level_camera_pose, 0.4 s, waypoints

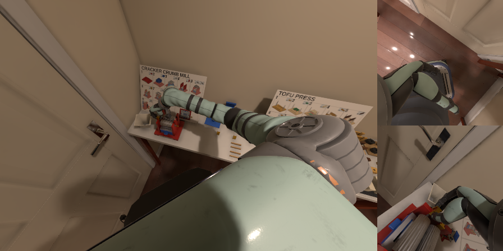R -172 574 422, -1 100 1, -98 -1 21, 12, tips 12 27 104, 17 52 105, 3 51 105. L -260 944 -20, 34 51 79, 25 -86 44, 81, tips 13 10 103, 18 -89 104, 3 -90 105. Base. Head -29 57. Camera 1562, 0 84 54, 100 0 0
R457643356499600501402499521012t500500500i500500500m500500500 L435736245534551579525414544081t500500500i500500500m500500500 B500500500 E500500

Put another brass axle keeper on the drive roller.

R457647355499600501402499521000t501516495i501491497m501494497
